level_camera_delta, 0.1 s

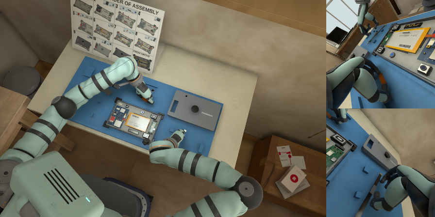R 88 964 232, 9 100 -1, 65 -5 76, 14, tips 14 21 91, 15 59 92, 6 36 62. L -48 990 429, 0 100 0, -81 0 58, 16, tips 14 -19 91, 14 -59 91, 5 -37 60. Base. Camera 996, 3 93 36, 100 -3 0

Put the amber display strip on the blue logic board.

R500500500500500500501t500500500i500500500m500500500 L500493500500500500485t500495499i501506499m500500498 B500500500
